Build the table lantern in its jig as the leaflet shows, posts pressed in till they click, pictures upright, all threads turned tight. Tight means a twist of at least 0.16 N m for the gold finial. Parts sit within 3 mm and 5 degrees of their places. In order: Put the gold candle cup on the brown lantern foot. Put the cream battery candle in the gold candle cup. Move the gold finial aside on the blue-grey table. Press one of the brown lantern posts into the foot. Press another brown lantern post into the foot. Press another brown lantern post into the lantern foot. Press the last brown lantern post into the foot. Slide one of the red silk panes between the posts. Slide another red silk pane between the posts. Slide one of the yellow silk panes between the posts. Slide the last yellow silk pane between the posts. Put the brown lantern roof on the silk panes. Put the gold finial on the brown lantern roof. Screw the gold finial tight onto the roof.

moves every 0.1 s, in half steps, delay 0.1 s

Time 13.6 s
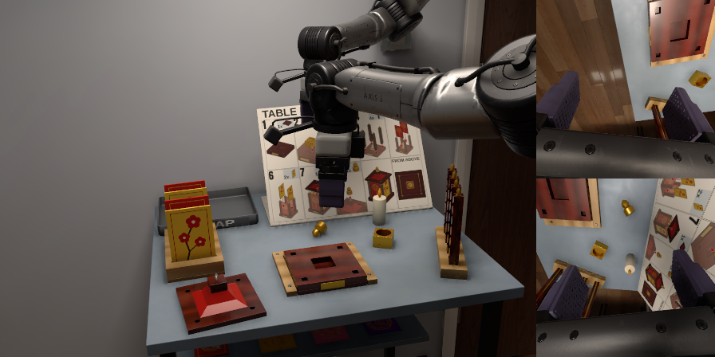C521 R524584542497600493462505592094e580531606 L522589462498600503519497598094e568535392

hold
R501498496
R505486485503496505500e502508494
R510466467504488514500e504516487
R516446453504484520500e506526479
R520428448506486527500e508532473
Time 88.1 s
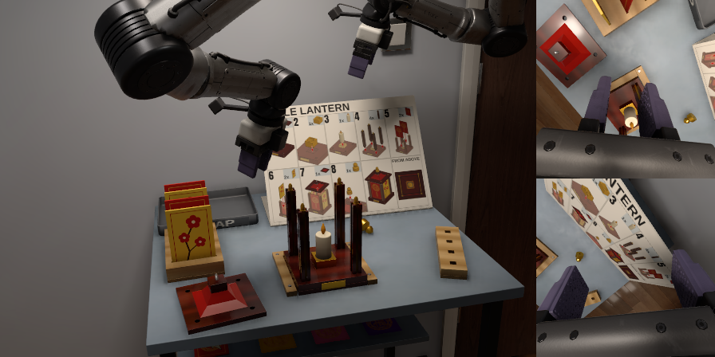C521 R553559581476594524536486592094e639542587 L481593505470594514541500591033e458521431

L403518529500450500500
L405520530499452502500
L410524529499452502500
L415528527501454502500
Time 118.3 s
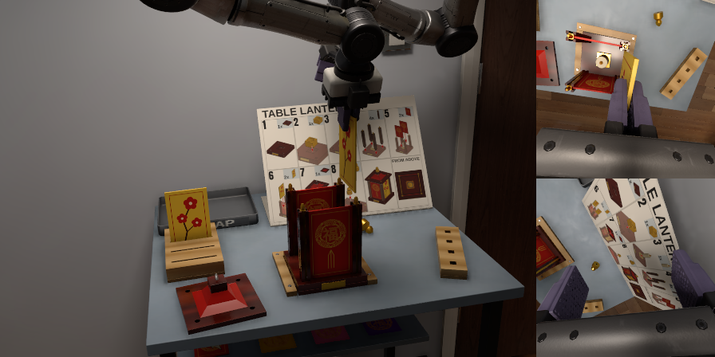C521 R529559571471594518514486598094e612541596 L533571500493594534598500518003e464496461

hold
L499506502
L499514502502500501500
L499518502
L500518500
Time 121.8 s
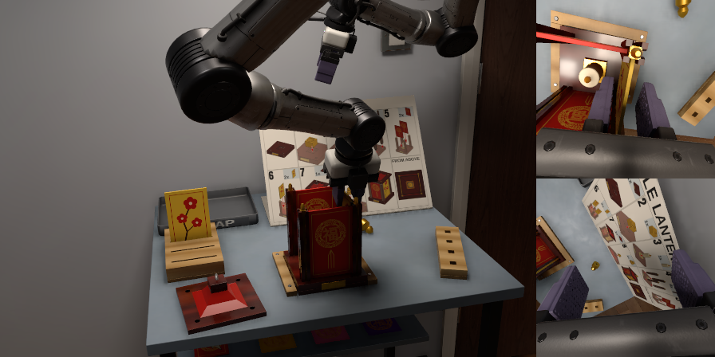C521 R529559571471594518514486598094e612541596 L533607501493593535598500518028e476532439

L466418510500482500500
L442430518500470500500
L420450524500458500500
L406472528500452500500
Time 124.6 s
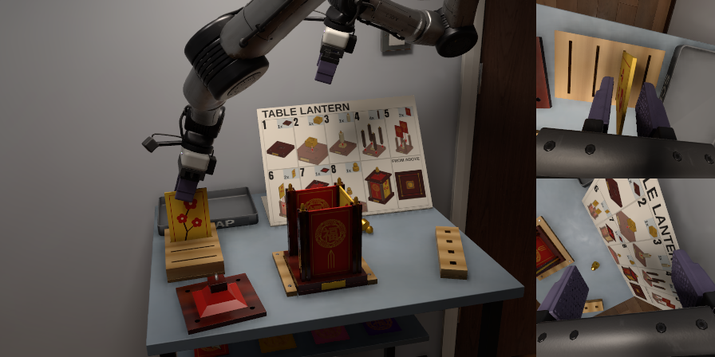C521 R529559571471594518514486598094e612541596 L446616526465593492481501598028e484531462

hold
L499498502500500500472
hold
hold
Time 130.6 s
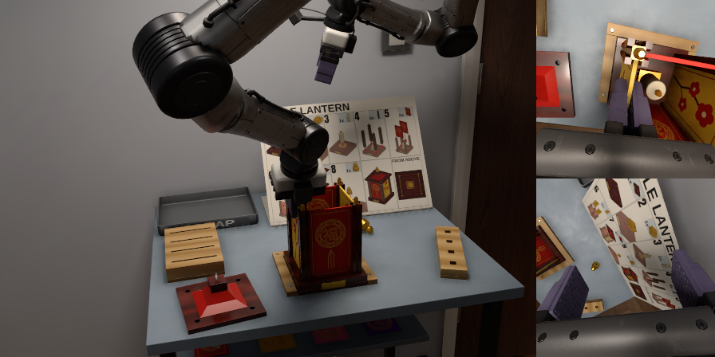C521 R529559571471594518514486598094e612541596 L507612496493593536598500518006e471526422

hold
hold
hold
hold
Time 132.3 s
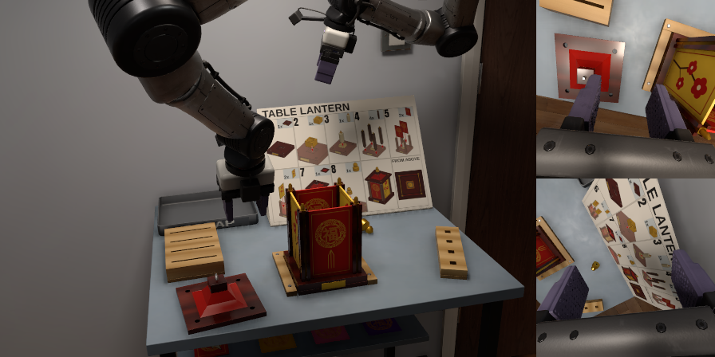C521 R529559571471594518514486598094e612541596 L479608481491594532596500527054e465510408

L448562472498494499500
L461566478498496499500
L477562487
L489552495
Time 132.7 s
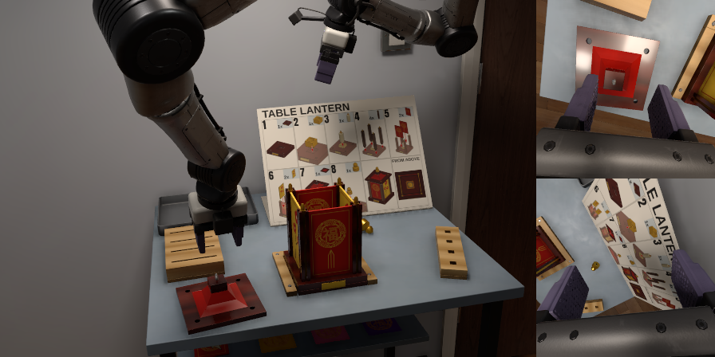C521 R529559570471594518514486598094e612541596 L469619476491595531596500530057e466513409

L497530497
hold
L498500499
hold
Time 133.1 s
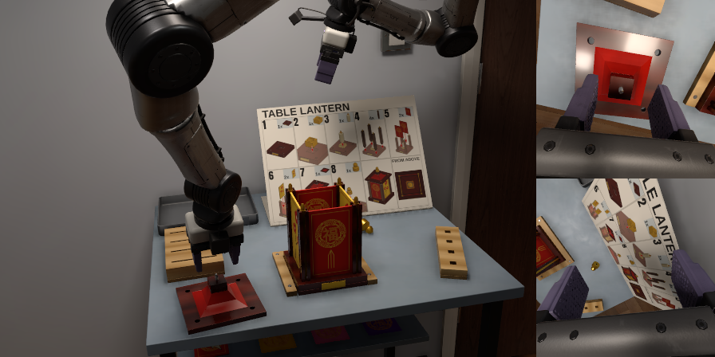C521 R529559571471594518514486598094e612541596 L468626475491595531595500530057e467517412

L502504501
L499524498
L497544497498498499500
L498554499
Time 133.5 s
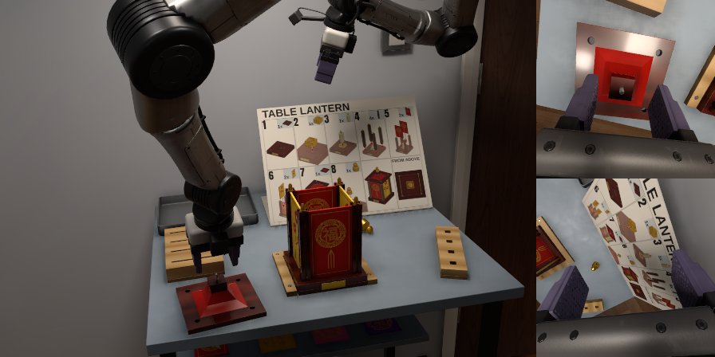C521 R529559570471594518514486598094e612541596 L467629475491595531595500530057e469520414

L500548500
L501530498
hold
L498500501
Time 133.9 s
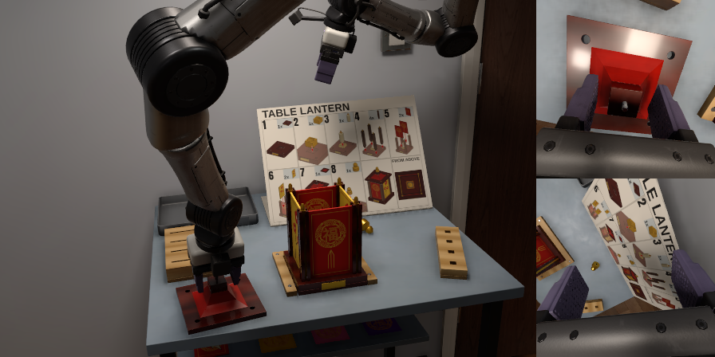C521 R529559571471594518514486598094e612541596 L467638475491595530595500531057e471524417

hold
L500500500500500500460
L500500500500500500460
L500500500500500500460
hold
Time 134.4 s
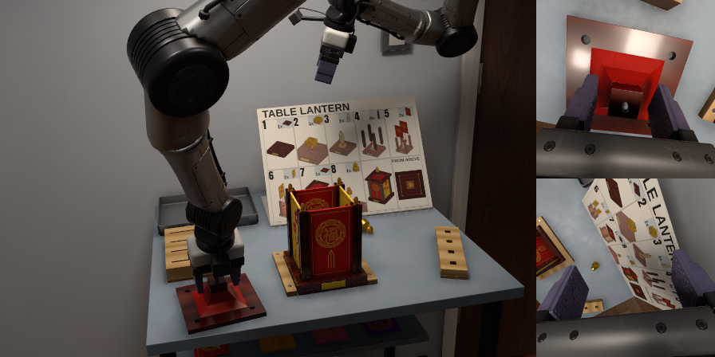C521 R529559571471594518514486598094e612541596 L467638475491595530595500531057e471524417

hold
L500500500500500500460
L500500500500500500460
hold
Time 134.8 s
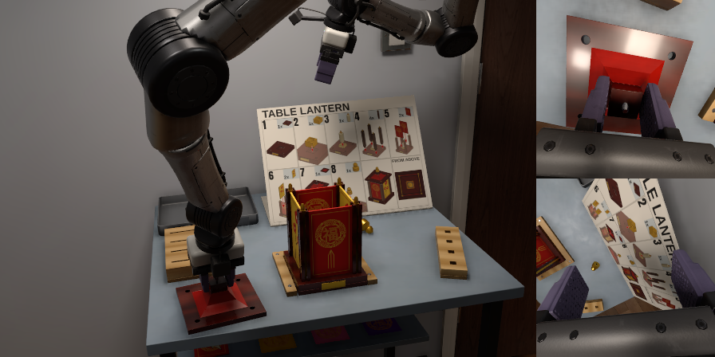C521 R529559571471594518514486598094e612541596 L467638475491595530595500531032e471524417

hold
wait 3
L500474500
L500446500e485468466
L500420500e479452458
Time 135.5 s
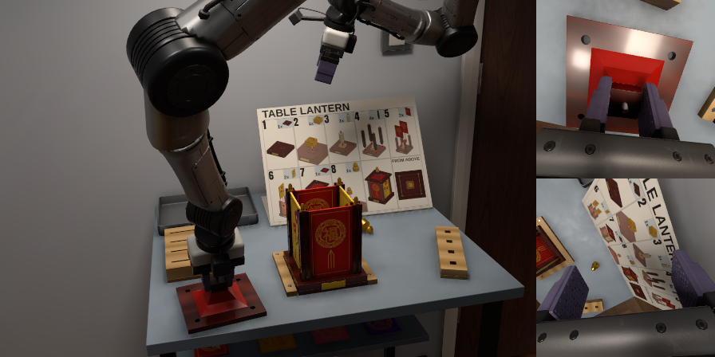C521 R530559571471594518514486598094e612542596 L467634475490595530595500530032e469521414

L504412501e478444462
L508406507e476438468
L513406506
L519408508500502500500
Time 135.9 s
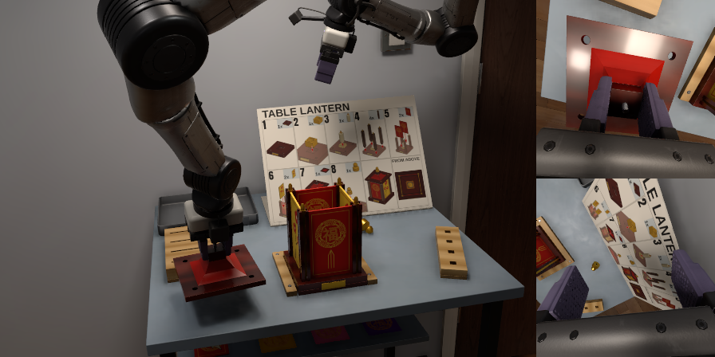C521 R529559571471594518514486598094e612542596 L469616476490595530595500531032e465509407

L524408511
L534410519500502500500
L546414522500504500500
L561426527500506500500
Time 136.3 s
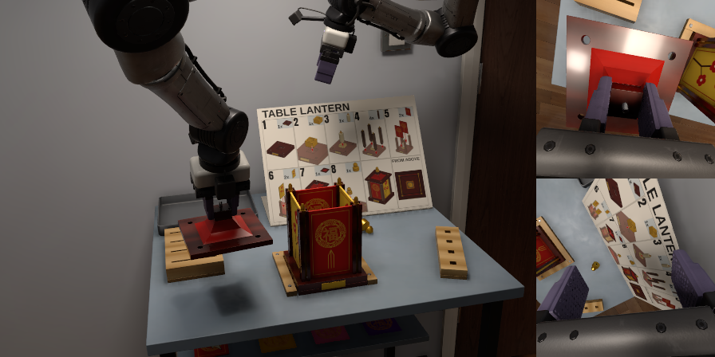C521 R529559571471594518514486598094e612542596 L475597478490595530596500529032e462500403

L574440533501506498500
L588462541501506498500
L595480545500506500500
L599496545500506500500
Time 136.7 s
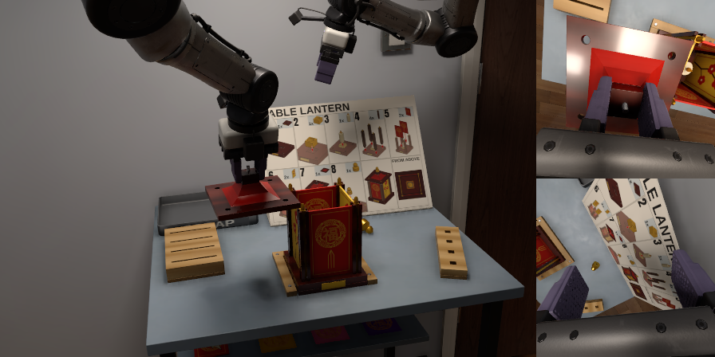C521 R529559570471594518514486598094e612542596 L488586484492595530597500526032e461500407

L598502542500508500500
L596506542501508498500
L590508542502506499500
L574514533502504501500
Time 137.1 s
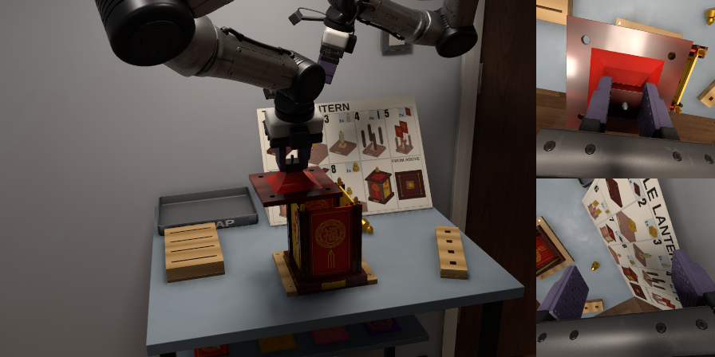C521 R529559571471594518514486598094e612542596 L508586493493595531598500521032e463510421

L554516522500504500500
L528512511
hold
L500500500
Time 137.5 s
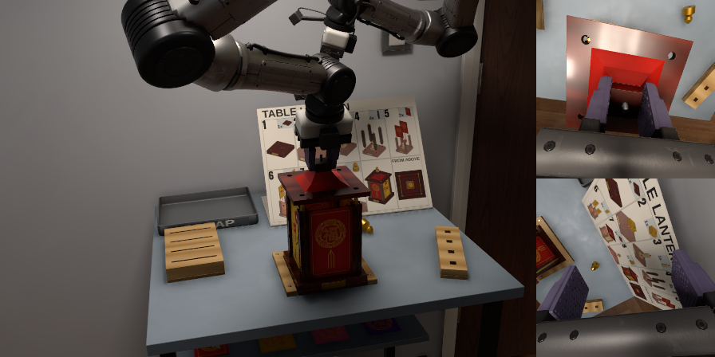C521 R529559571471594518514486598094e612542596 L520589498494595531598500518032e467518431

hold
hold
L500502500
L498504499
L500508500
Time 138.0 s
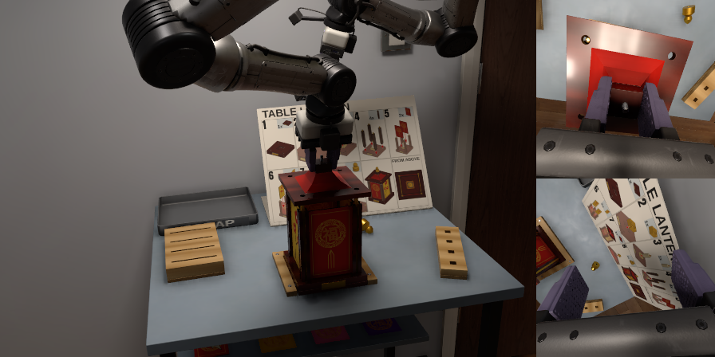C521 R529559571471594518514486598094e612542596 L520590498494595531598500518032e467519431

L500510500
L500518500
L500524500
L500518500
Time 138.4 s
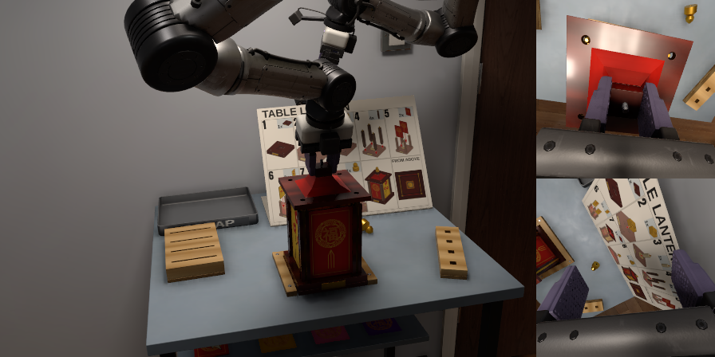C521 R529559571471594518514486598094e612542596 L520593498494595531598500518032e468520431

hold
hold
L500504500498500499516
hold
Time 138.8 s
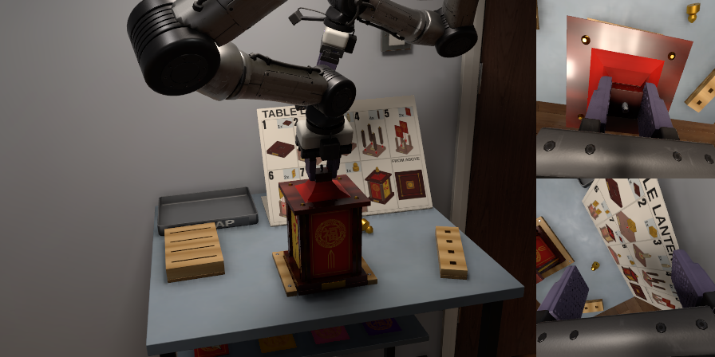C521 R529559571471594518514486598094e612542596 L520594498494595531598500518032e468521431

hold
L500504500500500500500
hold
hold
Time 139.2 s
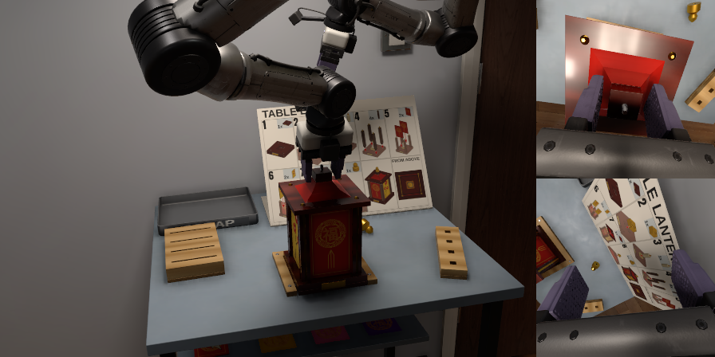C521 R529559571471594518514486598094e612542596 L520595498494595531598500518048e468521431

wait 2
L500472500
L500446500500496500500
L505442510502478494500
L514456517502458488500
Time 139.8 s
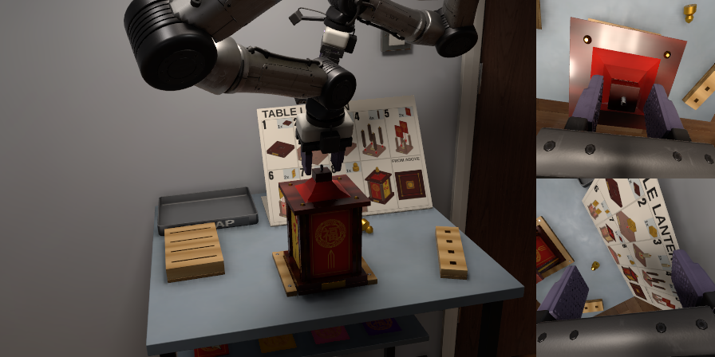C521 R529559571471594518514486598094e612542596 L520589499494595531598500519048e466518431

L520474523501446484500
L520488523501442484500
L518498524503438484500
L520502525503436482500
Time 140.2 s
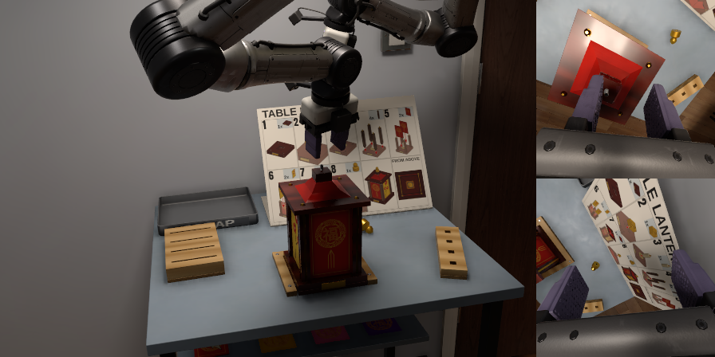C521 R529559571471594518514486598094e612542596 L524582503493595529582489556048e471526432

L520506525503436482500
L520508525503436484500
L520508525505434485500
L522508525505434483500
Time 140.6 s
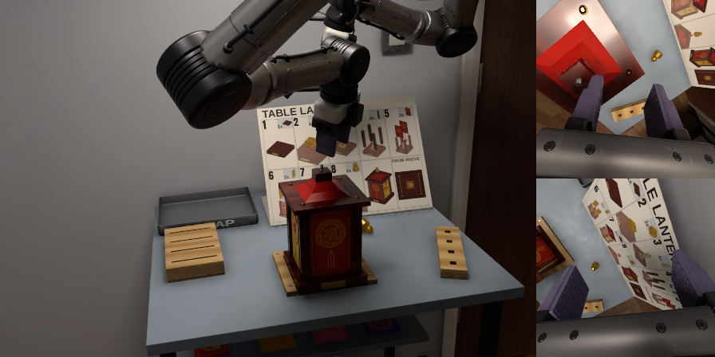C521 R529559571471594518514486598094e612542596 L528584508491596527545479587048e480537434

L522510525505434483500
L522512525505434485500
L522514525505432485500
L522514525505432485500
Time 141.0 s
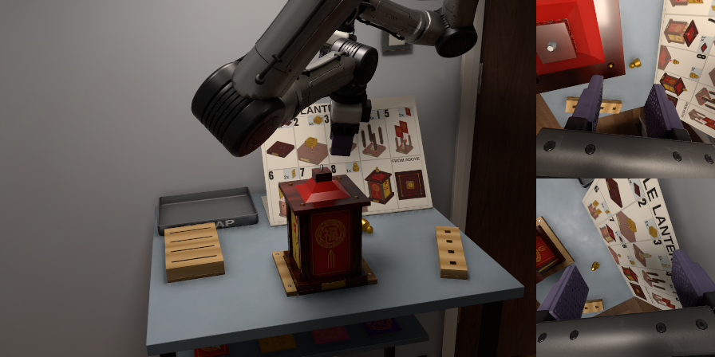C521 R529559571471594518514486598094e612542596 L532586513490596526503474596048e488545435

L519514527507432485500
L521514527507432485500
L522516525507432483500
L522518525507432485500
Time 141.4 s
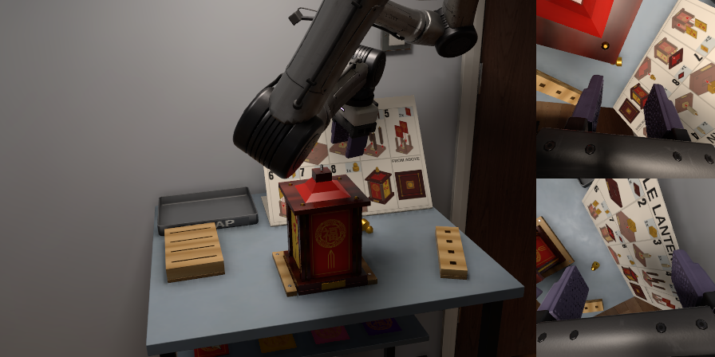C521 R529559571471594518514486598094e612542596 L537589519488596525448473581048e506556436

L522518525507432485500
L521520527508434486500
L520524525508434488500
L520528525506436487500
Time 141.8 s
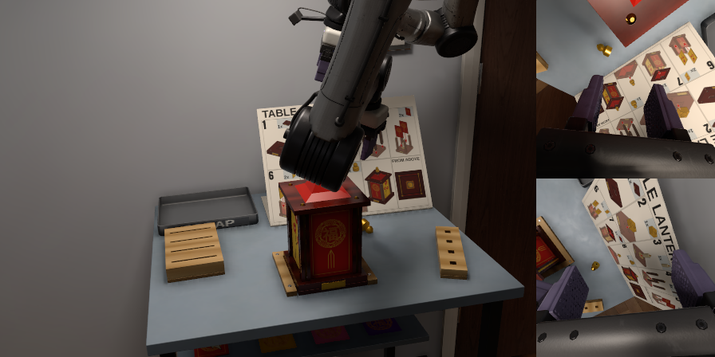C521 R529559571471594518514486598094e612542596 L541593525487596524414477545048e521563438

L520530525506436487500
L520534525508436488500
L520540523510436488500
L520546523508438488500
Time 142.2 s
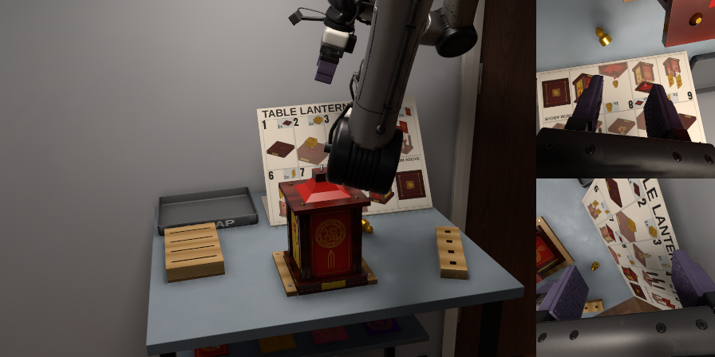C521 R529559571471594518514486598094e612542596 L545600530486597522401485500048e537566441

L518554522507440490500
L516556522507444490500
L513538512506466493500e520498510
L505514506502488499500e477496506
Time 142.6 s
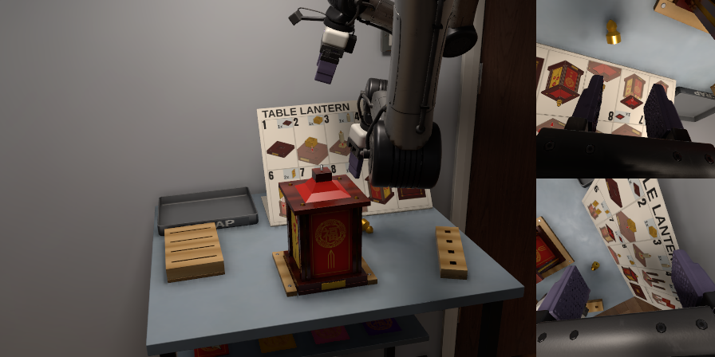C521 R529559571471594518514486598094e612542596 L549611534485597520409494459048e548566444

L496502501502498501500e458496506
L501526504502488499500e483498507
L512560510504470495500e519498514
L515582513504464493500
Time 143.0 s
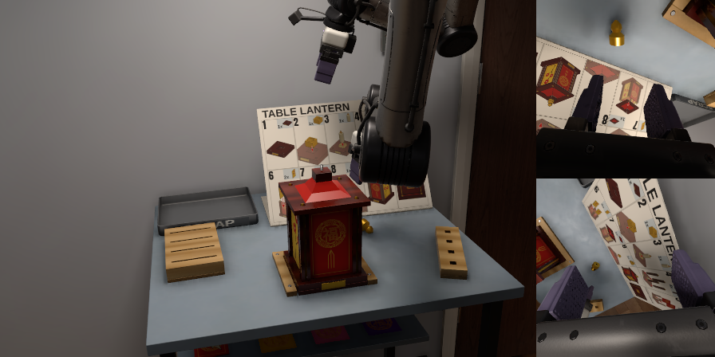C521 R529559571471594518514486598094e612541596 L549613535484596521411495454048e543566445

L511586512504472493500
L503578505503484497500
L499566502502492499500
L502542501
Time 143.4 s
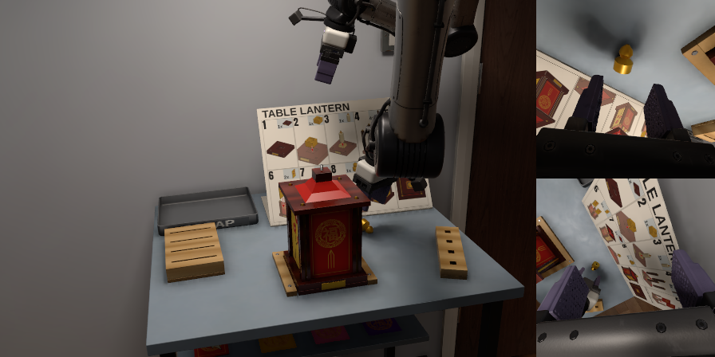C521 R529559571471594518514486598094e612541596 L551632537483597520423500437048e550565450

hold
L500502500500500500500
hold
hold
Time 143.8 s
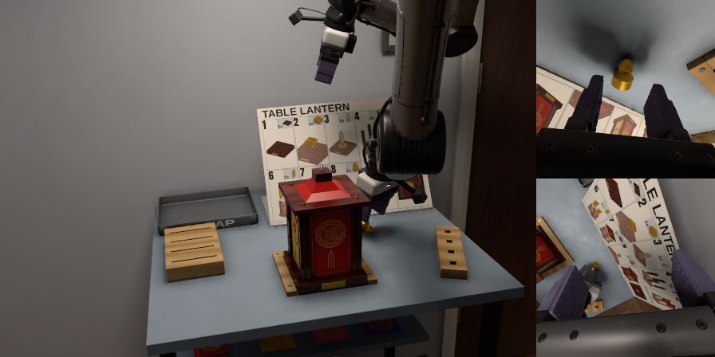C521 R529559571471594518514486598094e612541596 L551636537483597520423500436048e550564451

R500506500e500508500 L500506500e498508501
R500520500e500522500 L500520500e498522501
R500536500e500536500 L500534500e498536499
R500540500e500540500 L500538500e500540500
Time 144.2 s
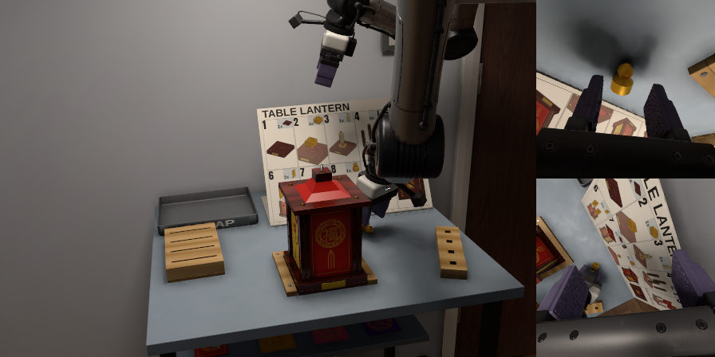C521 R529563571471594518514486598094e613545596 L551640537483597520423500436048e550568451

R500530500e499532502 L500530500e500532500
R500514500e499516502 L500516500e500516500
hold
R500500500
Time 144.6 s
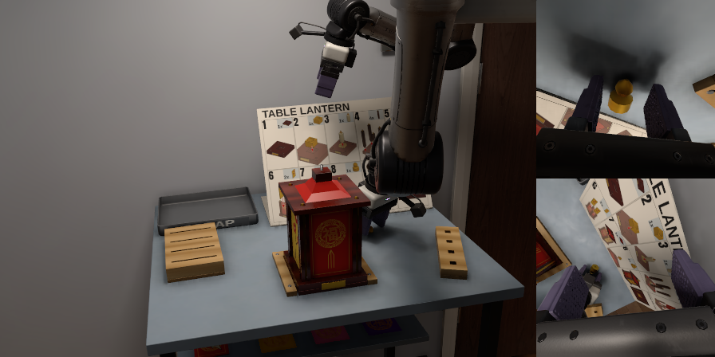C521 R529567571471594518514486598094e612549597 L551644537483597520423500436048e550573451

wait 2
Le489500503
Le471498506
Le458496508
L500500500e455494511
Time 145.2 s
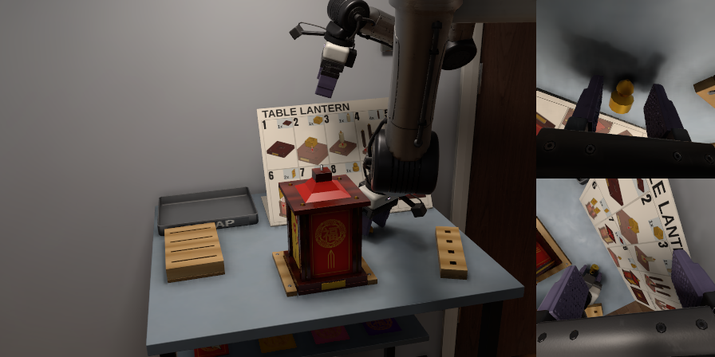C521 R529567571471594518514486598094e612549596 L552644537483597520423500436048e545572452

L500500500e454494513
L496504505500502500500e468494515
L493510510500506500500
L494512513501508498500
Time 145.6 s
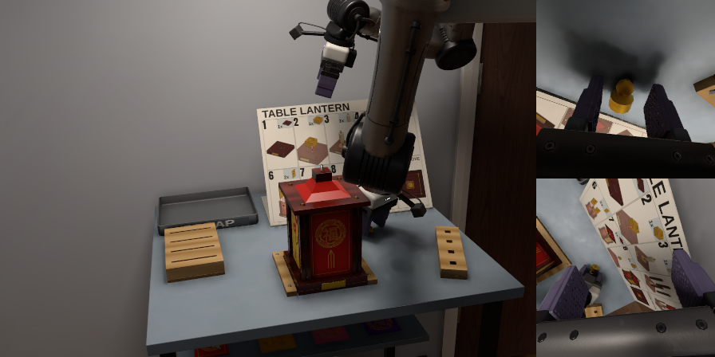C521 R529567570471594518514486598094e612549596 L551644537483596520423499436048e539571454

L493510515501510498500
L493508508
hold
L500500500
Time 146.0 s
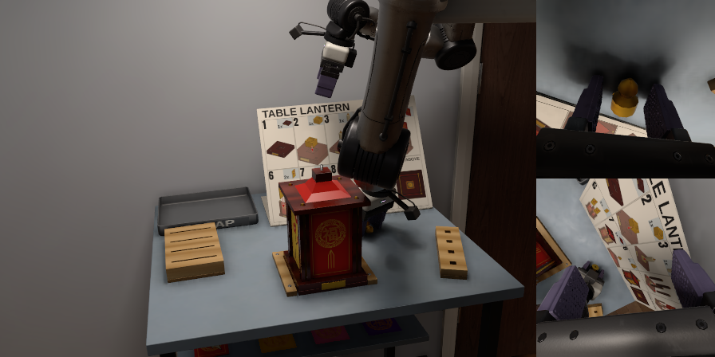C521 R529567571471594518514486598094e612549596 L550647540485597521419500441048e538570457

hold
L500500500500500500460
L500500500500500500460
L500500500500500500460
hold
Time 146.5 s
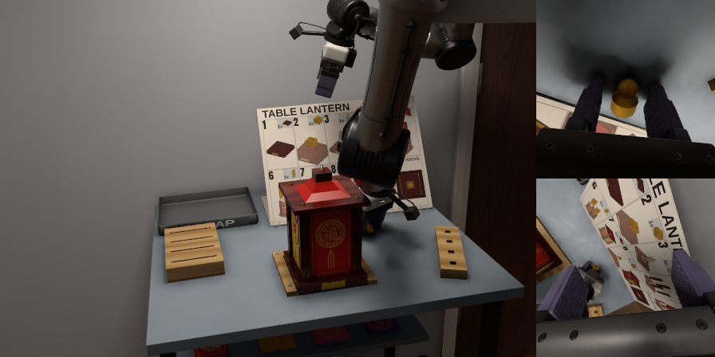C521 R529567571471594518514486598094e612549596 L550647540485597521419500441045e538570457

L500500500500500500460
hold
hold
hold
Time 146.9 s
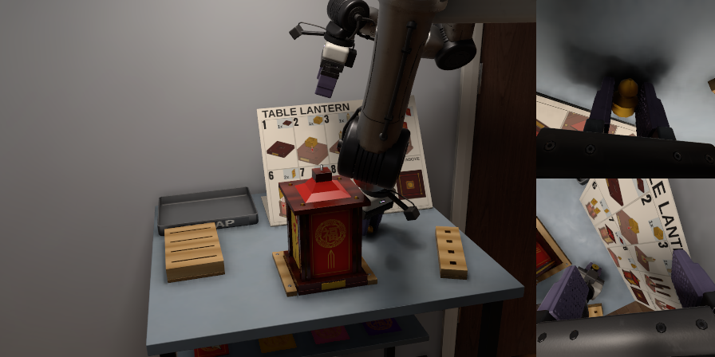C521 R529567571471594518514486598094e612549596 L550647540485597521419500441026e538570457

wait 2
L500474500
L500444500499502502500
L497420497501506504500
L495412494500510506500e467500478
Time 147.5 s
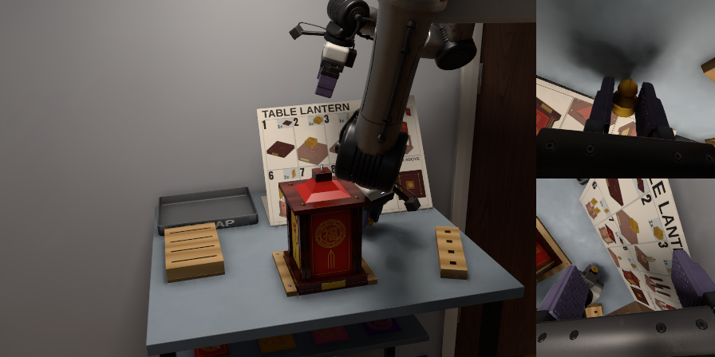C521 R529567571471594518514486598094e612549596 L550639540484596521419500442026e536571455

L492406491501516511500e460498482
L489404488501524517500e457494485
L484404483501532525500e450492485
L482408478499540531500e443486489
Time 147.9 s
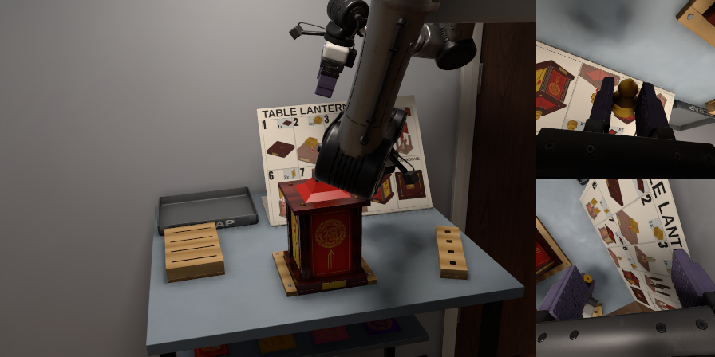C521 R529567571471594518514486598094e612549596 L547617537477594526411490456026e526570450

L478416475497548537500e435482493
L475426472496550541500e432476498
L474438469493550544500
L476446470491550545500
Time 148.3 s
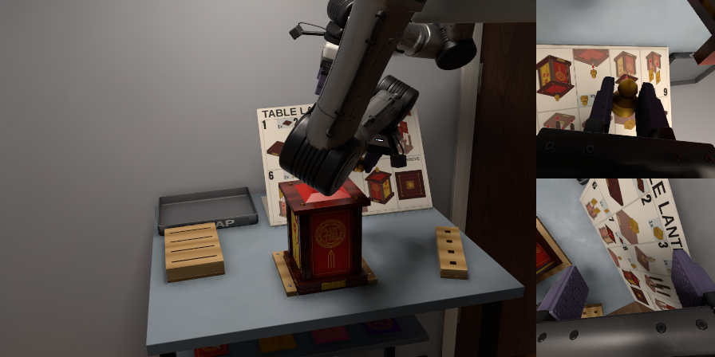C521 R529567570471594518514486598094e612549596 L543601531462586535408463489026e512565449

L475456472487548548500
L473460471487548550500
L474464469484546552500
L474468467482542553500e446458521
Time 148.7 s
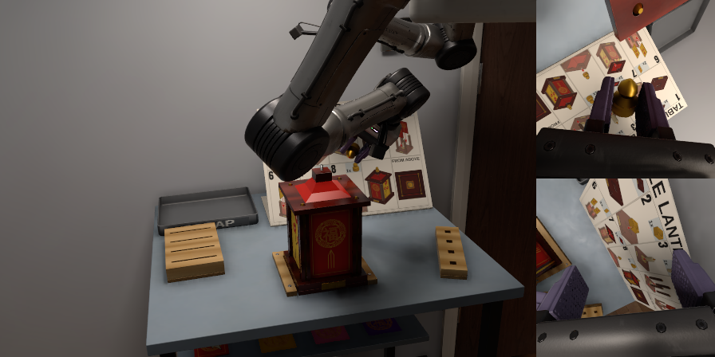C521 R529567571471594518514486598094e612549596 L538592525447573543428434524026e500558451

L474472467479540554500e450456529
L474472469477538556500e457460525
L474476469475536555500e474478505
L476478468474534557500e487496481
